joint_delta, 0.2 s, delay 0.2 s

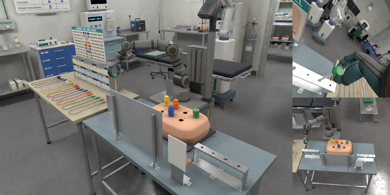R joints 4 14 -32 77 22 57 -26, 510 -216 314, 0 0 -100, 97 -25 0, 23, tips 13 20 104, 20 56 105, 5 56 105. Torso joints 472. Base. Camera 1272 984 757, -60 -69 -40, -74 67 -4

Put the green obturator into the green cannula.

R382306564675335476614485t502517495i499491498m500492497 B500500500
